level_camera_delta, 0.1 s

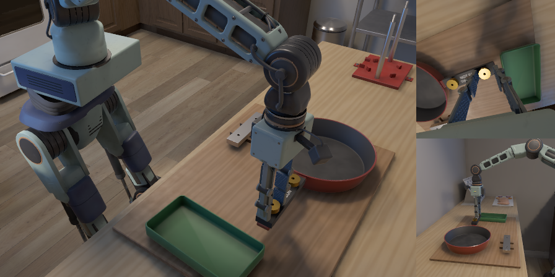R 124 545 537, 0 100 0, -64 0 -77, 40. Camera 642, 1 60 80, 100 -1 0

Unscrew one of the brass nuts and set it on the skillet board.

R501500502500525500500
